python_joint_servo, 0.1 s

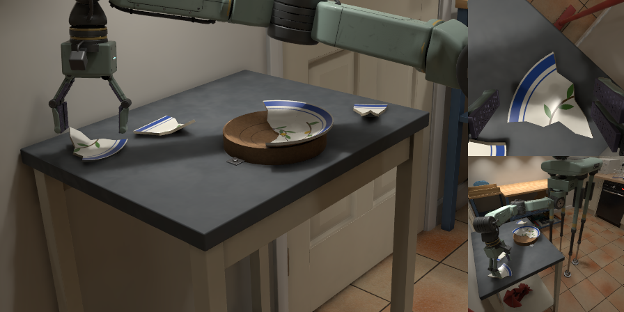R joints 19 96 -78 53 -86 98 -74, 888 119 56, 1 15 -99, 94 32 6, 97. Torso joints 619. Base. Camera 190 1085 496, 37 -84 -40, -92 -39 -5
arm.servo_j([0.333, 1.668, -1.358, 0.917, -1.498, 1.707, -1.294])
arm.gripper.move(0.097)
torso.move(0.619)
base.move(0.000, 0.000, 0.000)

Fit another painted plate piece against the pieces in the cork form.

arm.servo_j([0.334, 1.658, -1.364, 0.924, -1.503, 1.696, -1.289])
